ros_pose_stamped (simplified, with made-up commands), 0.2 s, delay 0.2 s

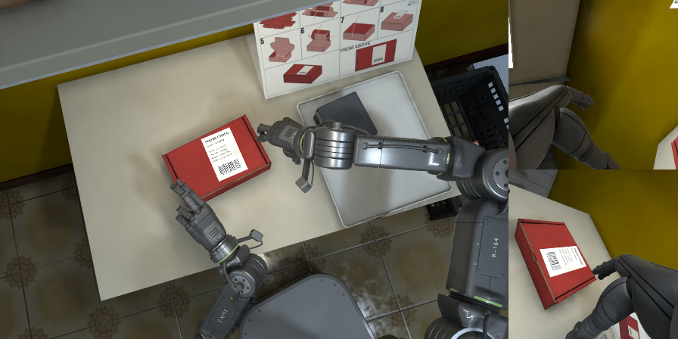R 556 -125 178, 0 0 -100, 89 45 0, 81, tips 13 -10 103, 20 89 104, 5 90 105, -8 34 56, -18 33 50. L 545 106 193, 82 38 -44, -50 8 -86, 81, tips 12 10 103, 20 -90 104, 6 -90 105, -8 -34 55, -18 -33 50. Base. Camera 376 30 1052, 18 -10 -98, -46 -89 0
right_pose: {position: {x: 0.5561, y: -0.1253, z: 0.1779}, orientation: {x: -0.524, y: -0.852, z: 0.000, w: 0.001}}
right_gripper: {position: 0.0806}
right_thumb: {thumb_x: 0.0127, thumb_y: -0.0104, thumb_z: 0.1032}
right_index: {index_x: 0.0200, index_y: 0.0888, index_z: 0.1044}
right_middle: {middle_x: 0.0053, middle_y: 0.0895, middle_z: 0.1051}
right_ring: {ring_x: -0.0083, ring_y: 0.0340, ring_z: 0.0555}
right_little: {little_x: -0.0182, little_y: 0.0331, little_z: 0.0500}
left_pose: {position: {x: 0.5453, y: 0.1065, z: 0.1935}, orientation: {x: -0.642, y: 0.554, z: -0.219, w: 0.483}}
left_gripper: {position: 0.0806}
left_thumb: {thumb_x: 0.0122, thumb_y: 0.0101, thumb_z: 0.1032}
left_index: {index_x: 0.0204, index_y: -0.0897, index_z: 0.1040}
left_middle: {middle_x: 0.0056, middle_y: -0.0897, middle_z: 0.1055}
left_ring: {ring_x: -0.0080, ring_y: -0.0340, ring_z: 0.0550}
left_little: {little_x: -0.0179, little_y: -0.0327, little_z: 0.0500}
base: {forward: 0.0000, left: 0.0000, turn_left: 0.000}

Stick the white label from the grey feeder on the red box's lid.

finished: true
